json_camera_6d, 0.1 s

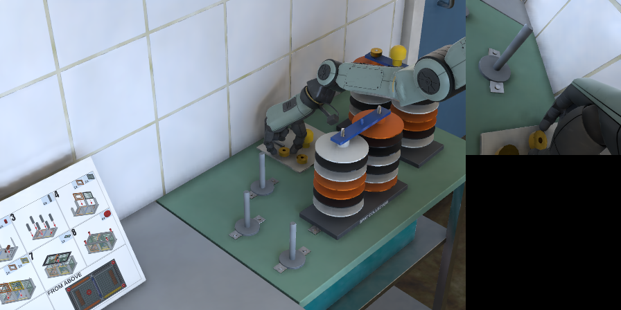R 134 -17 2029, 3 70 72, -100 3 1, 18, tips 20 30 148, 20 82 150, 8 53 90, -13 49 80. Base. Camera 1213, -3 -81 -59
{"arm": {"position": [0.134, -0.017, 2.029], "rotation": [0.014, 0.717, -0.697, -0.999, 0.031, 0.012], "gripper": 0.018, "thumb": [0.020, 0.030, 0.148], "index": [0.020, 0.082, 0.150], "middle": [0.008, 0.053, 0.090], "ring": [-0.013, 0.049, 0.080]}, "base": [0.000, 0.000, 0.000]}

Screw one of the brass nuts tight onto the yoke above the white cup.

{"arm": {"position": [0.134, -0.016, 2.029], "rotation": [0.014, 0.718, -0.696, -0.999, 0.031, 0.011], "gripper": 0.013, "thumb": [0.020, 0.033, 0.148], "index": [0.021, 0.078, 0.150], "middle": [0.008, 0.053, 0.090], "ring": [-0.013, 0.049, 0.080]}, "base": [0.000, 0.000, 0.000]}
